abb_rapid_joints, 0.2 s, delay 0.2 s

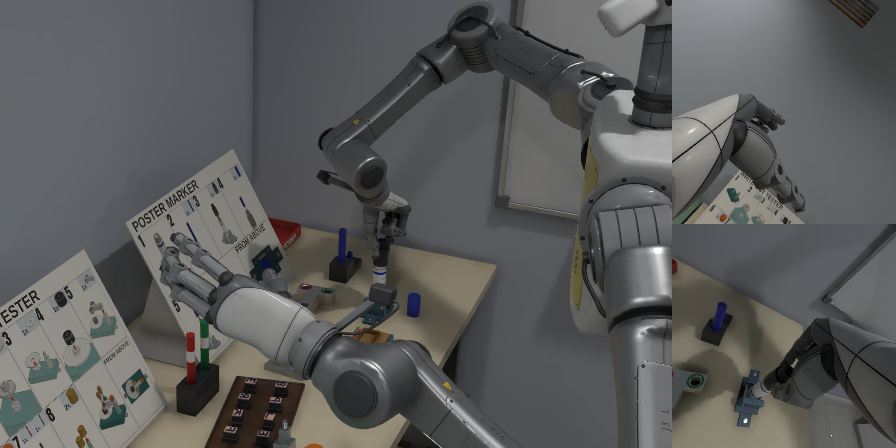R joints 79 72 -108 97 -101 87 -21, 486 -454 141, 0 0 -100, -42 -91 0, 11, tips 15 31 134, 16 69 135, 7 49 68, -11 47 60. L joints -13 56 21 133 54 -11 86, 530 415 512, 56 -83 4, -76 -53 -38, 104, tips 9 10 133, 25 -112 135, 7 -113 135, -11 -113 131. Torso joints 818. Base. Camera 188 1508 1069, 18 -90 -41, -98 -21 4
T_ROB_R: MoveAbsJ [79.2,71.8,-107.6,97.2,-101.4,86.9,-21.3], vmax, fine, tool0;
T_ROB_R: g_MoveTo 11.4;
T_ROB_R: Set_thumb [15.4,30.9,133.8];
T_ROB_R: Set_index [16.4,68.6,134.9];
T_ROB_R: Set_middle [7.3,48.5,67.6];
T_ROB_R: Set_ring [-10.7,46.8,60.2];
T_ROB_L: MoveAbsJ [-13.2,56.1,21.4,132.7,54.4,-11.0,86.0], vmax, fine, tool0;
T_ROB_L: g_MoveTo 103.7;
T_ROB_L: Set_thumb [8.8,9.9,133.1];
T_ROB_L: Set_index [24.9,-112.5,134.8];
T_ROB_L: Set_middle [6.5,-112.5,135.3];
T_ROB_L: Set_ring [-11.4,-113.2,131.3];
Set_torso [818.0];
Set_base [0.0,0.0,0.0];

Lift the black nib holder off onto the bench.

T_ROB_R: MoveAbsJ [83.6,80.0,-113.9,115.5,-130.0,71.6,-48.1], vmax, fine, tool0;
T_ROB_R: g_MoveTo 0.0;
T_ROB_R: Set_thumb [16.4,55.9,125.7];
T_ROB_R: Set_index [20.4,45.0,126.9];
T_ROB_R: Set_middle [6.5,48.3,68.4];
T_ROB_R: Set_ring [-10.7,46.9,60.2];
T_ROB_L: MoveAbsJ [-13.2,56.1,21.4,132.7,54.3,-11.1,86.0], vmax, fine, tool0;
